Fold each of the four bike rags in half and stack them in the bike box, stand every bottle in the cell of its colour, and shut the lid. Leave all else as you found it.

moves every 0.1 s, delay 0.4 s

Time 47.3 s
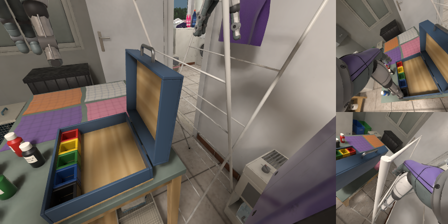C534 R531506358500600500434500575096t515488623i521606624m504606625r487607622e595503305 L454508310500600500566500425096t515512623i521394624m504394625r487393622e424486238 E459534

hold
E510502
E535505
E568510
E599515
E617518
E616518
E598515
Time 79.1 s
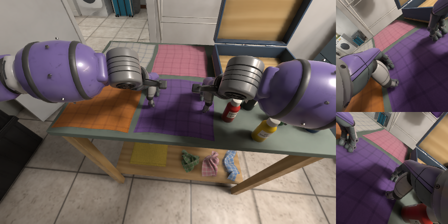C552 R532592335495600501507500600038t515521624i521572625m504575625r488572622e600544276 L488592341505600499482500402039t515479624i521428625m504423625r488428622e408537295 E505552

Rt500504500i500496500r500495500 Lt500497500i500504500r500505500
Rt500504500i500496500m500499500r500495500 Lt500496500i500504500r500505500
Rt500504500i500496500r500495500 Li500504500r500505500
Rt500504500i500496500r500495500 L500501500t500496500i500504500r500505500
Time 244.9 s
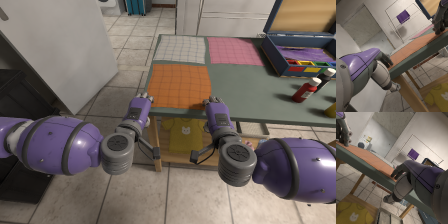C552 R533598326502582558503442582066t515506624i521587625m504587625r488587621e605559263 L483598331508582557489557419066t515494624i521413626m504413625r487413622e403555284 E505552

R500500497 L500500497
R500500497i500499500 L500500497
R500500498 L500500498
hold
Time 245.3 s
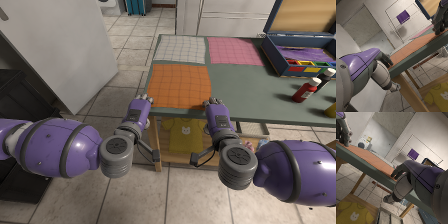C552 R533598325502582558503442582066t515506624i521588625m504588625r488587621e605559262 L483598329508582557489557419066t515494624i521413626m504413625r487413622e402555284 E505552

Rm500499500
Ri500498500
Rt500498500i500501500m500502500r500503500 Lt500502500i500497500m500497500r500497500
R500496500t500492500i500508500m500509500r500509500e500495503 L500497501t500508500i500492500m500492500r500492500
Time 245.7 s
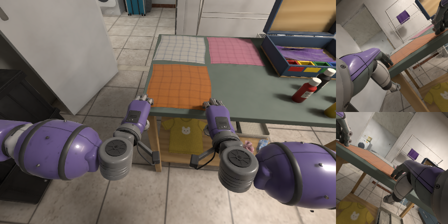C552 R533598324502582558503442582066t515506624i521588625m504588625r488587621e605559262 L483598328508582557489557419066t515494624i521413626m504413625r487413622e402556283 E505552

R500493501t500487500i500515500m500514500r500511500 L500494502t500513500i500488500m500487500r500486500
R500495503t500488500i500511500r500510500 L500495503t500512500i500493501m500489500r500489500
R500499504i500506500r500507500 L500499504i500494500
R501500505 L500500504
R501501505 L501501504
R501501504i500499500 L501501504
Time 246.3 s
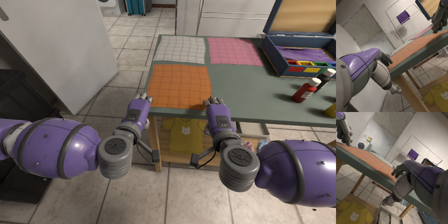C552 R533597324502582558503442582087t515496624i521599625m504598625r488597622e605558263 L483597329508582557489557419086t515504624i521403626m504403626r487402622e402555283 E505552

R500501504 L500501504
R500500504 L500501504
R500500504 L500501504
R500501504 L500501504
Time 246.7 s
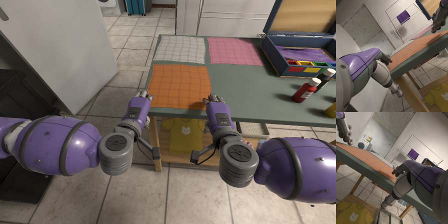C552 R533597326502582557503442582095t515492624i521602626m504602625r488602622e605558263 L483597331508582557489557419094t515508624i521399626m504399626r487399622e402555284 E505552

R501501504 L500500504e501496503
R501501504 L500500505
R501501504 L501501504
hold
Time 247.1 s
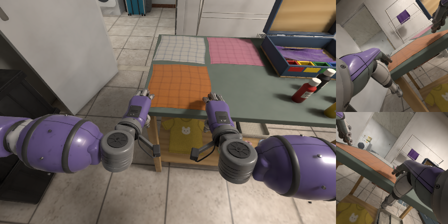C552 R533597328502582558503442582094t515492624i521601625m504602625r488602622e605558264 L483597332508582557489557419094t515508624i521399626m504399626r487399622e402555284 E505552

R500500501 L500500501
hold
hold
R500504500 L500504500
